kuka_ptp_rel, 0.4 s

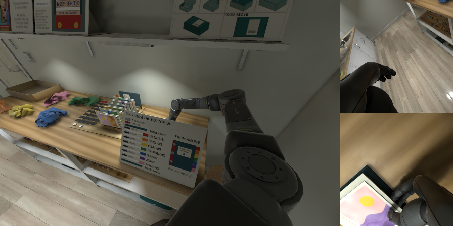R joints 78 65 -105 74 111 -51 139, 514 -416 34, 61 59 -54, -46 -29 -84, 11, tips 16 34 124, 25 60 126, 6 60 126, -10 43 56, -22 41 51. L joints 101 93 -61 141 84 -106 70, 277 380 343, 0 0 -100, -87 -50 0, 96, tips 15 12 123, 21 -106 124, 4 -106 125, -13 -107 122, -28 -104 102. Torso joints 373. Base. Head -43 39. Camera 54 -59 618, 57 -53 -62, -68 -73 0

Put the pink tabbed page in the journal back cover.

R: PTP_REL {A1 4.34, A2 -0.96, A3 -2.33, A4 0.56, A5 -5.36, A6 -10.03, A7 6.09}
R: GRIP(26.5)
R: SET_thumb({thumb_x -1.2, thumb_y -6.1, thumb_z 0.0})
R: SET_index({index_x -1.0, index_y 6.0, index_z -0.5})
R: SET_middle({middle_x 0.1, middle_y 6.9, middle_z -0.5})
R: SET_ring({ring_x 0.2, ring_y -2.8, ring_z 6.6})
R: SET_little({little_x 1.0, little_y -1.4, little_z 4.8})
L: PTP_REL {A1 0.03, A2 0.03, A3 0.04, A4 0.06, A5 0.05, A6 -0.03, A7 0.03}
